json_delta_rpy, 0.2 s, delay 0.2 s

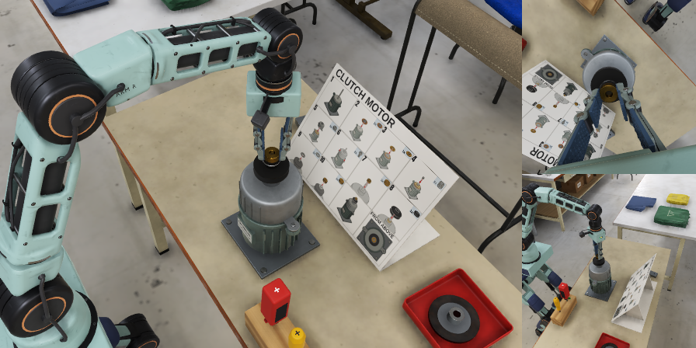R 536 57 321, 1 1 -100, -83 56 0, 29. Base. Camera 140 -520 1130, 33 52 -79, 84 -54 0

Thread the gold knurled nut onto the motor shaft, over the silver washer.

{"arm": {"rotation": {"roll": 0.0, "pitch": 0.0, "yaw": -2.3}, "grip": 0.14}}
